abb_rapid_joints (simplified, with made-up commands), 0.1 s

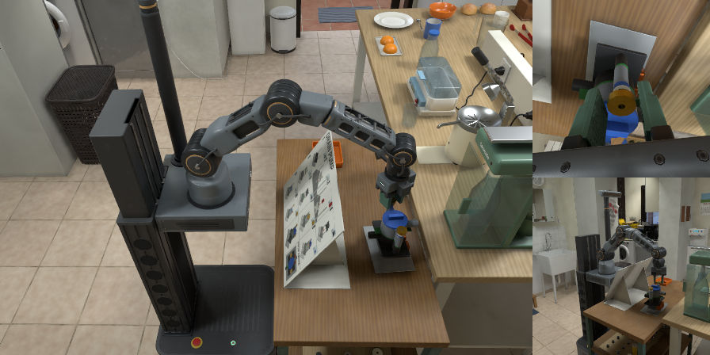R joints 10 44 72 0 63 -129, 614 -101 1046, 1 0 -100, 88 47 1, 35. Torso joints 585. Base. Camera 301 -969 1964, -4 72 -69, 100 2 -4
MoveAbsJ [10.3,44.1,72.1,0.1,63.3,-128.6], v10, fine, tool0;
g_MoveTo 35.0;
Set_torso [585.3];
Set_base [0.0,0.0,0.0];

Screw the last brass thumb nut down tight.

MoveAbsJ [10.3,44.2,71.9,0.0,63.6,-151.9], v10, fine, tool0;
g_MoveTo 19.0;
